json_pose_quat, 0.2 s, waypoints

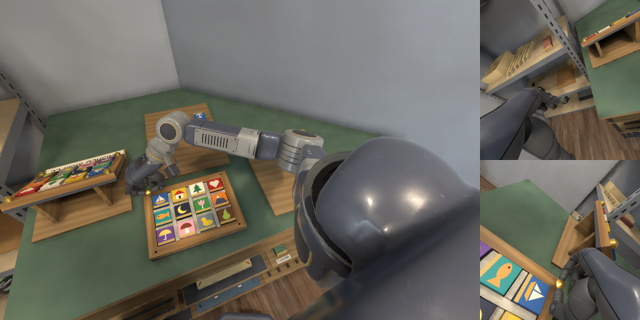R 533 -103 32, 2 3 -100, 39 92 3, 6, tips 18 32 106, 18 61 108, 6 44 65, -11 43 57, -22 41 52. L 373 341 204, 0 0 -100, -100 0 0, 96, tips 15 12 123, 21 -106 124, 4 -106 125, -13 -107 122, -28 -104 102. Base. Head -43 49. Camera 90 -52 591, 48 -45 -76, -68 -73 0
{"right": {"position": [0.533, -0.103, 0.032], "rotation": [0.007, 0.198, 0.980, 0.016], "gripper": 0.006, "thumb": [0.018, 0.032, 0.106], "index": [0.018, 0.061, 0.108], "middle": [0.006, 0.044, 0.065], "ring": [-0.011, 0.043, 0.057], "little": [-0.022, 0.041, 0.052]}, "left": {"position": [0.373, 0.341, 0.204], "rotation": [0.002, 0.707, -0.707, 0.000], "gripper": 0.096, "thumb": [0.015, 0.012, 0.123], "index": [0.021, -0.106, 0.124], "middle": [0.004, -0.106, 0.125], "ring": [-0.013, -0.107, 0.122], "little": [-0.028, -0.104, 0.102]}, "base": [0.000, 0.000, 0.000], "head": [-0.747, 0.855]}

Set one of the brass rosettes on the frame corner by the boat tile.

{"right": {"position": [0.534, -0.103, 0.027], "gripper": 0.002, "thumb": [0.018, 0.034, 0.104], "index": [0.018, 0.057, 0.106], "little": [-0.021, 0.041, 0.052]}, "left": {"rotation": [0.001, 0.707, -0.707, -0.001]}, "head": [-0.744, 0.855]}
